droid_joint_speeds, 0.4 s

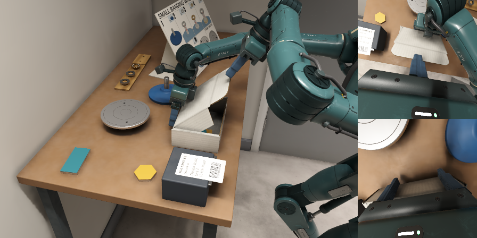R joints 92 2 -91 48 -96 84 46, 618 -16 33, 18 -1 -98, 1 -100 1, 100. L joints 113 19 -82 104 -95 98 84, 455 18 222, 50 1 -87, 1 -100 0, 0. Torso joints 303. Base. Camera 421 780 609, 19 -79 -59, -97 -24 1

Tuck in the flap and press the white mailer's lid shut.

[0.00, 0.00, 0.00, 0.00, 0.00, 0.00, 0.00, 0.09, -0.15, 0.03, -0.12, 0.22, -0.16, -0.10, 0.18, 1.00, 0.000, 0.000, 0.000, 0.000]
